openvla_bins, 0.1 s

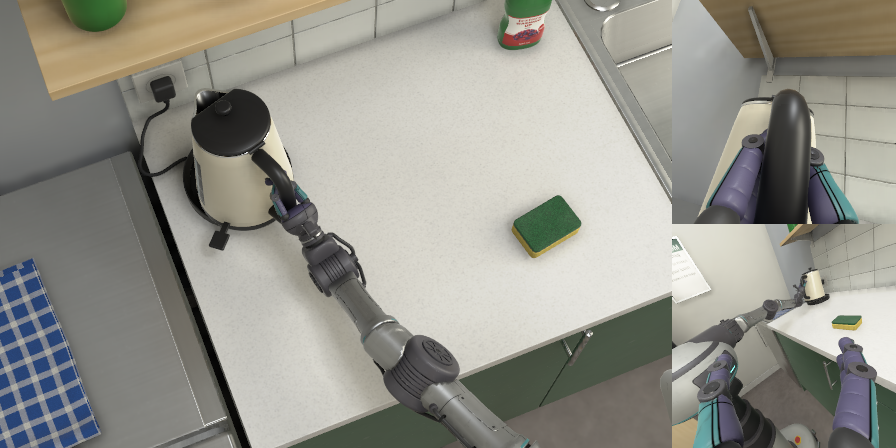R 671 154 1530, -99 -8 12, 14 -75 64, 83, tips 0 -50 96, 8 49 97, -8 49 97. L -91 -70 1660, -51 -83 -25, 81 -55 18, 0, tips 0 -11 90, 8 12 87, -8 15 87. Camera 2589, -1 -40 -91

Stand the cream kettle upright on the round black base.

128 128 128 128 128 128 255 128 128 128 128 128 128 128 128 128 127 128 129 123 127 126 0 128 128 128 128 128 128 128 128 128
